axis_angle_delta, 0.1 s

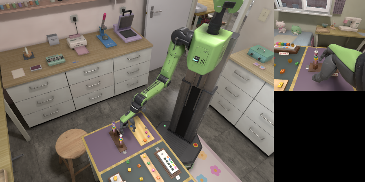R 566 -185 905, 27 37 -89, 81 -59 0, 38, tips 15 9 125, 15 79 126, 6 44 75, -10 40 66. Base. Camera 1085 235 1925, -58 -41 -70, -62 79 5

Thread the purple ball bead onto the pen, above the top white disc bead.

position: -2.8 1.7 -1.0; rotation: 0.14 -0.03 0.99 1.9; gripper: 2.3; thumb: 0.0 1.1 0.0; index: 0.0 -1.2 0.0; middle: 0.0 0.0 -0.1; ring: 0.0 0.0 -0.1
base: 0.0 0.0 0.0
